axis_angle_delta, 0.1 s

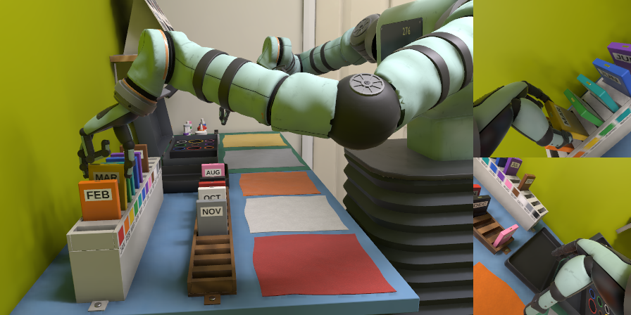R 415 -215 179, 0 0 -100, 100 0 0, 81, tips 13 -10 103, 18 89 104, 3 90 105. L 659 224 176, 4 0 -100, -100 1 -4, 33, tips 13 -8 105, 13 -71 105, 5 -37 53. Base. Camera 480 829 345, -4 -97 -25, -100 5 -3

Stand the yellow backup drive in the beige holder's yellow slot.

right position: 0.0 0.0 0.0; thumb: 0.0 0.0 0.0
left position: 0.3 0.0 -0.8; rotation: 0.20 0.98 0.01 2.1; gripper: 1.8; thumb: 0.1 -2.2 -0.3; index: 0.1 2.2 -0.3; middle: 0.0 0.0 0.0
